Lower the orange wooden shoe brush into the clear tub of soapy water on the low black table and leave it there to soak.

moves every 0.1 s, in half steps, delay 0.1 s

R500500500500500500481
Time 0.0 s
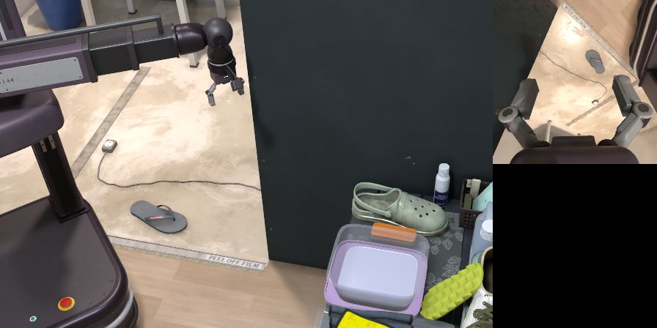C541 R461771624500600500411500454070e435722620

R512500492500496500500
R534500482500490500500
R558500469500484500500
R578500460500480500500
R589500455500478500500
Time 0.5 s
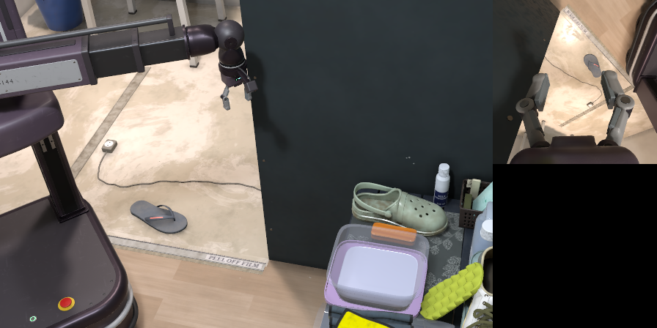C541 R470771620500600500416500446051e442722617

R591500454500476500500
R589500453500474500500
R589500453500476500500
R590500452500476500500
R590500452499476498500
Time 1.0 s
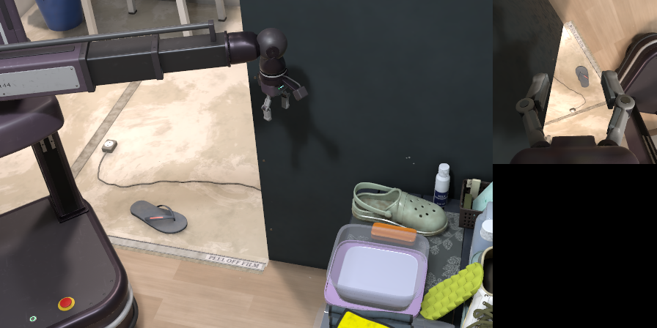C541 R495771607500600500430500428051e467722607

R589500453499476498500
R589500453500476500500
R590500452500476500500
R591500454499474498500
R589500455498476499500
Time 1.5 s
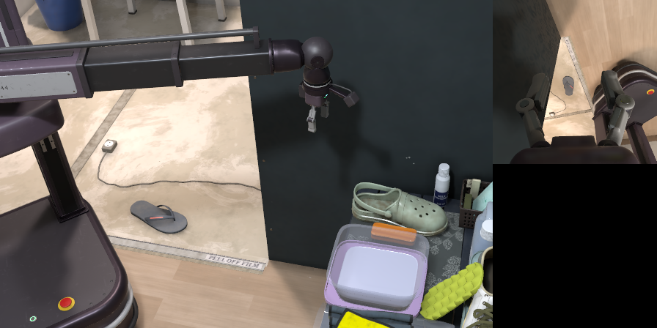C541 R519771594500600501449500414051e491722595

R589500455498476501500
R579500457500478500500
R563500466500484500500
R538500481500490500500
R514500492
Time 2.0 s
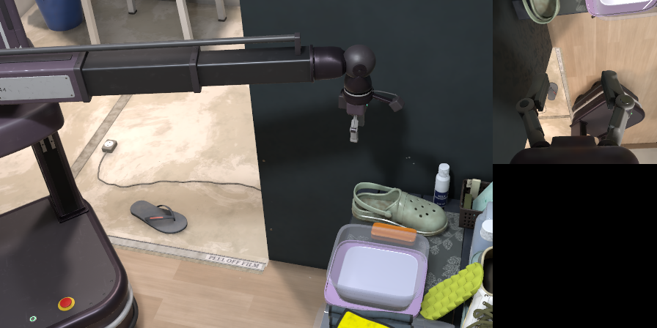C541 R540771583499600500466500406051e513722585

hold
hold
hold
R500502500
R500510500e498510501
R500520500e498520501
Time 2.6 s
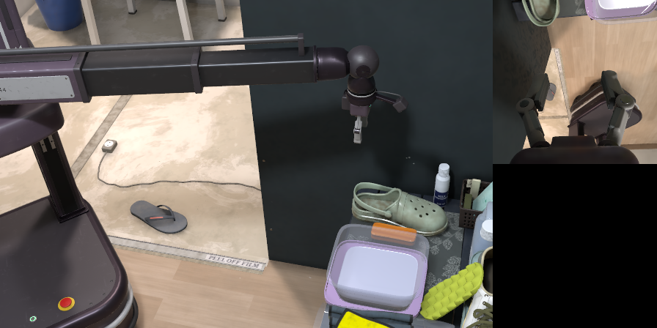C541 R541771582500600500467500405051e515723584

R500530500e500530500
R500538500e500538500
R500546500e500542500
R500554500e500544500
R500556500e500544500
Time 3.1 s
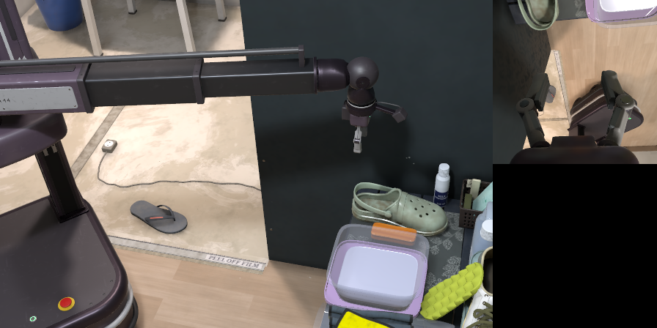C541 R541780582500600500467500405051e515731584

R500558500e500544500
R500556500e500544500
R500558500e500544500
R500558500e500544500
R500556500e500544500
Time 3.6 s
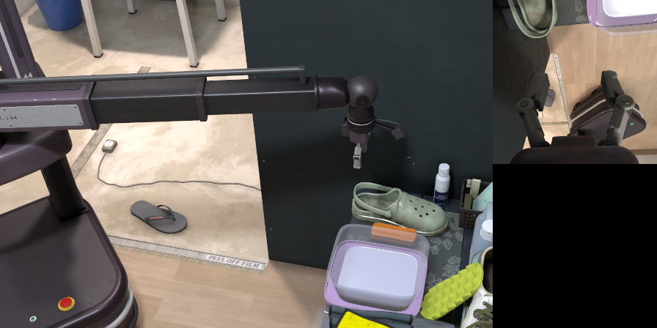C541 R541793582500600500467500405051e515744584

R500556500e500544500
R500556500e500544500
R500556500e500544500
R500558500e500544500
R500556500e500544500
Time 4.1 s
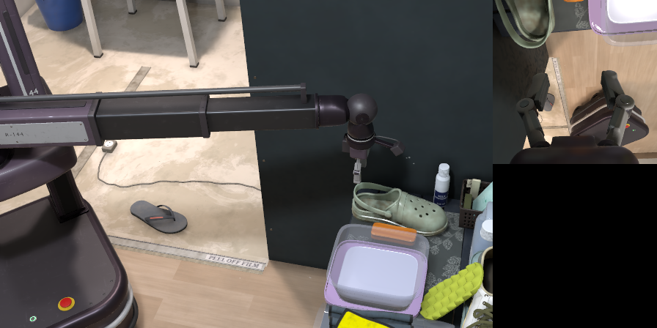C541 R541805582500600500467500405051e515756584

R500556500e500544500
R500556500e500544500
R500558500e500544500
R500556500e500544500
R500556500e500544500
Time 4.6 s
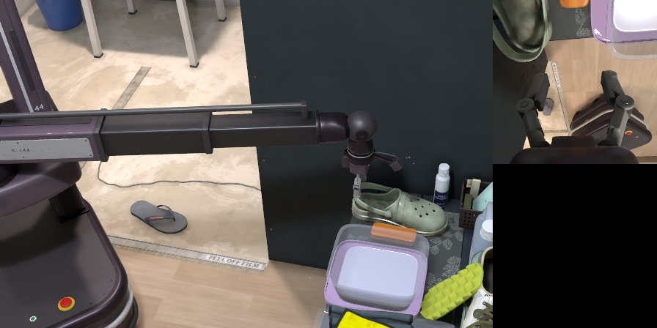C541 R541818582500600500467500405051e515769584

R500554500e500544500
R500548500e500544500
R500538500e500538500
R500522500e500524500
R500508500e500508500
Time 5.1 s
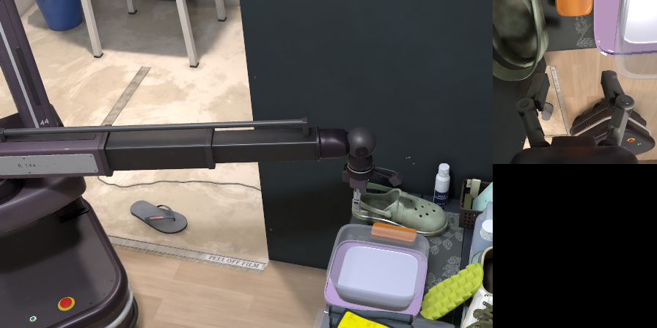C541 R541830582500600500467500405051e515781584

hold
hold
R515498494
R532500489
R549500482
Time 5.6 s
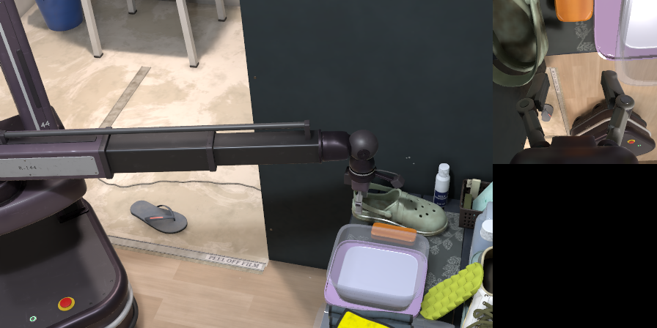C541 R543831582500600500467500405051e516782584

R561500479
R566500477499500498500
R563500478
R551500482
R538500487
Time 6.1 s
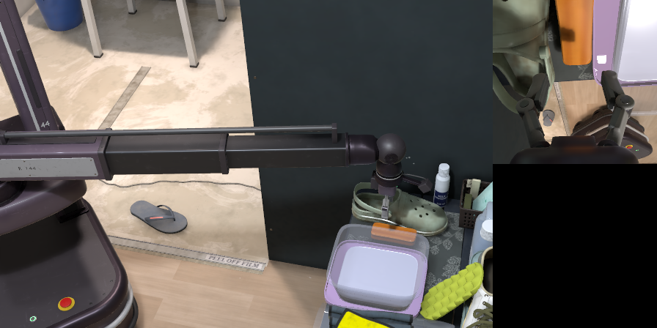C541 R559831576500600500467500405051e532782579

R521500494
hold
hold
hold
hold
R500508500e499510498
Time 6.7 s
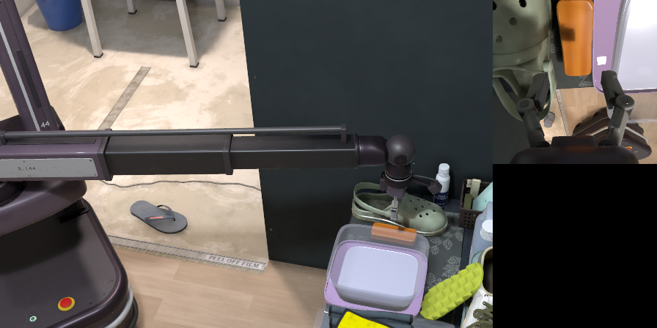C541 R563831575500600500467500405051e537782578

R500524500e499524498
R500540500e499538498
R500552500e499544498
R500558500e499544498
R500556500e499544498
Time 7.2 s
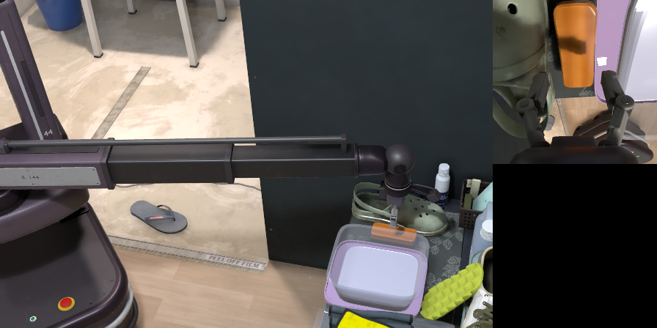C541 R563839575500600500467500405051e537789577

R500556500e499544498
R500556500e499544498
R500550500e499544498
R500538500e499538498
hold
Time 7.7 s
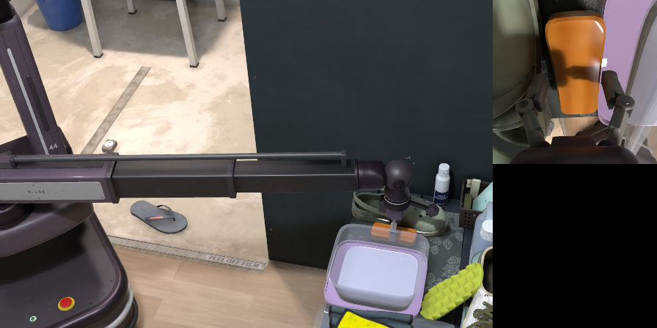C541 R563851574501600499467499405053e537802577

hold
hold
hold
hold
R500500500500500500487
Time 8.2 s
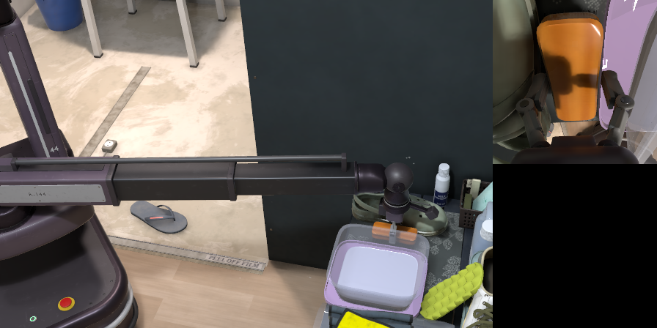C541 R563853575500600500467500405051e537804577

hold
hold
hold
hold
hold
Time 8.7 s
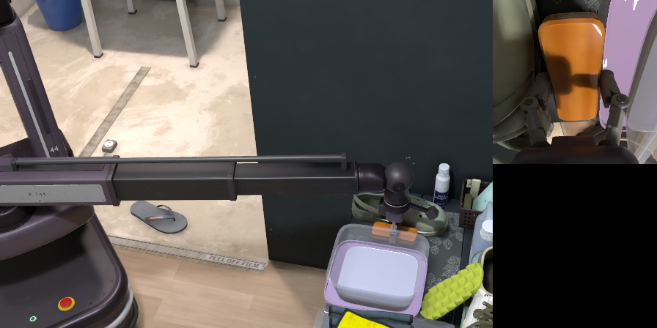C541 R563853575500600500467500405045e537804578

R500498500500500500490
R500490500e499490498
R500476500e499478498
R500460500e499464498
R500448500e499456498
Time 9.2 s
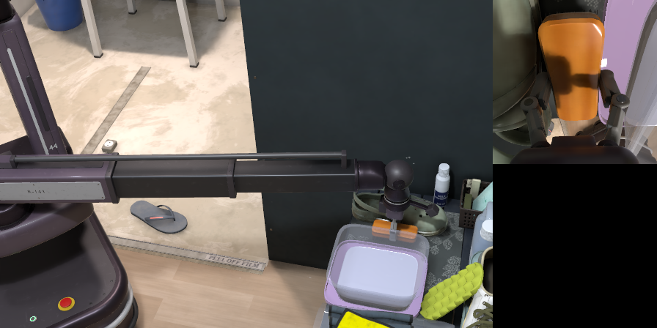C541 R563849575500600500467500405045e537802578

R500440500e499456498
R500442500e499456498
R500442500e499456498
R500442500e499456498
R500442500e499456498
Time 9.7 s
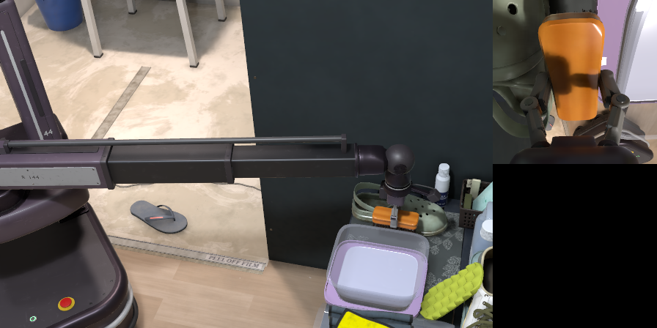C541 R563837575500600500467500405045e537789577

R500442500e499456498
R500450500e499456498
R500462500e499464498
hold
hold
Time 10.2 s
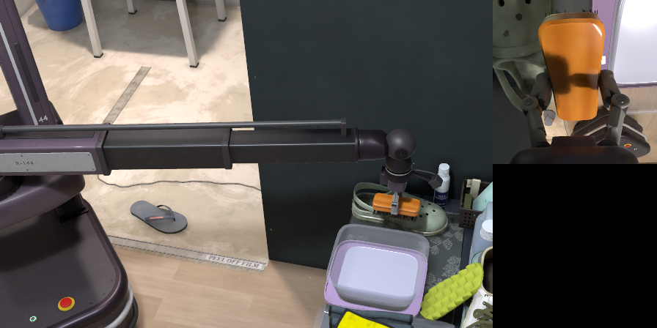C541 R563825575500600500467500405045e537777577

R499502496
R493500481
R484500465
R477500446
R472500431
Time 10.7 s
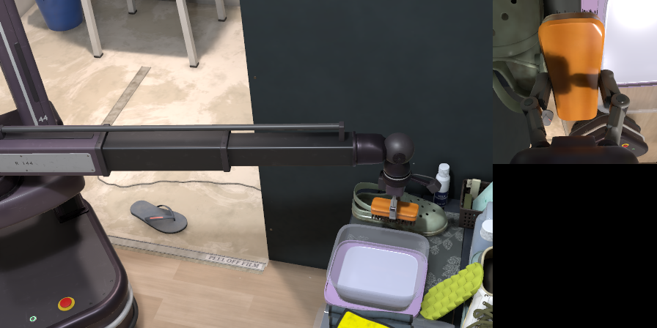C541 R561826570500600500467500405045e535777574

R470500423
R471500425501502502500
R471500425
R471500427
R475500440
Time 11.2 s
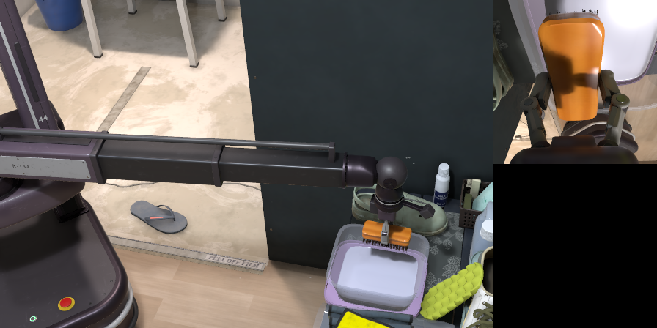C541 R553826549500600500467500406045e528777556

R481500455
R492500477
R498500492
hold
hold
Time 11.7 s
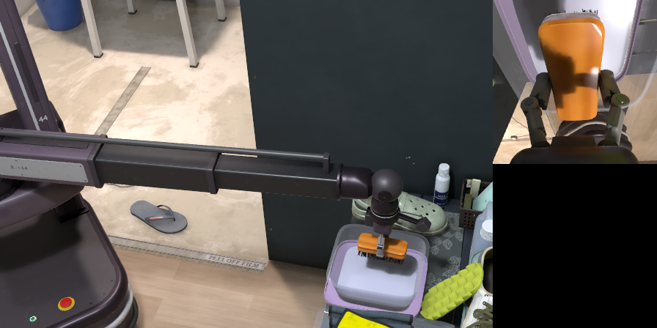C541 R549826541500600500467500406045e525777547

R500504500
R500514500e498516499
R500530500e498530499
R500546500e498540499
R500556500e498544499
R500558500e498544501
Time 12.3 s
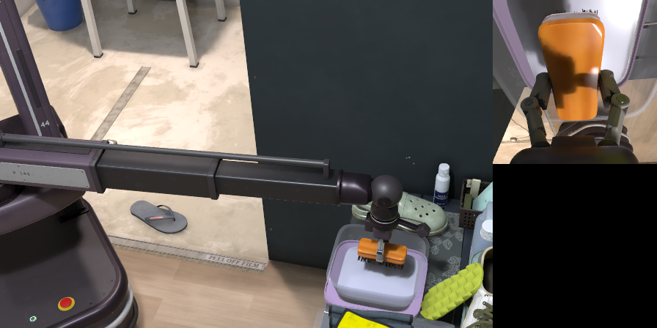C541 R549832541500600500467500406045e525783547

R500556500e498544501
R500556500e498544501
R500556500e498544501
R500550500e498544499
R500538500e498540499
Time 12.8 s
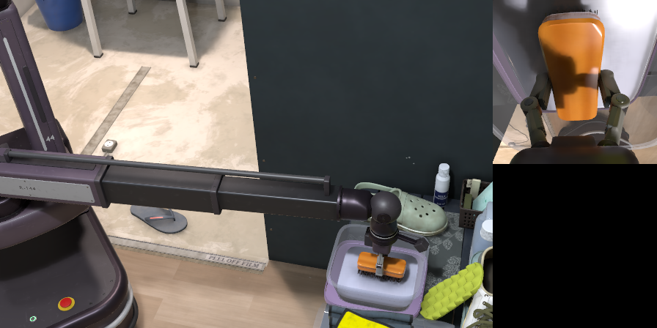C541 R549844541500600500467500406045e525795547

R500520500e498520499
hold
hold
hold
hold
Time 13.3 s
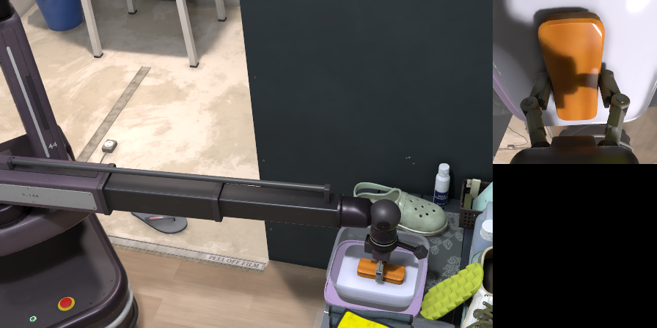C541 R549849541500600500467500406045e525800547

R500500500500500500525
hold
hold
hold
hold
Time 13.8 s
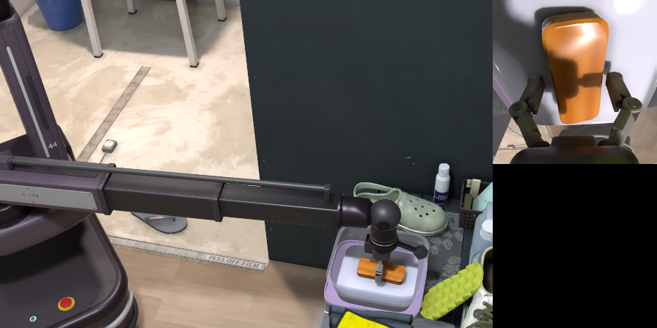C541 R549849541500600500467500406065e525800547

hold
hold
hold
hold
R500496500
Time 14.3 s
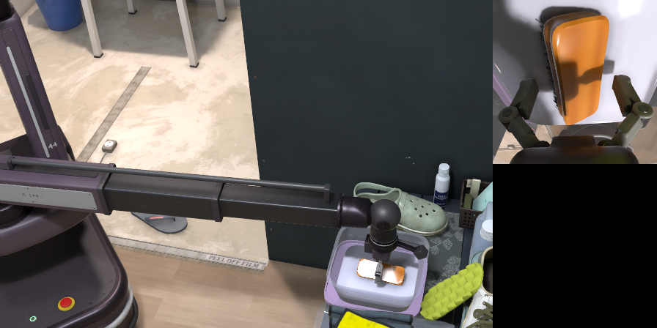C541 R549849541500600500467500406070e525800547

R500484500e498486499
R500470500e498470499
R500456500e498462499
R500446500e498456499
R500442500e498456499
